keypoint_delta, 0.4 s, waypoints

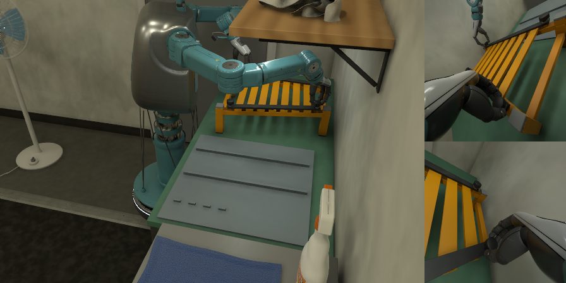R 408 701 1287, 0 100 0, 83 0 56, 25, tips 15 26 124, 24 66 126, 7 66 126. L 131 702 1620, 0 100 0, -79 0 61, 24, tips 14 -26 125, 24 -65 126, 7 -66 126. Base. Camera 852, 0 57 82, 100 1 0

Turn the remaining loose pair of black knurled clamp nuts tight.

R498500501513501525490500477t504530490i497484495m499485494 L500500500526501496474501504t505468488i497515495m499515494 B500500500
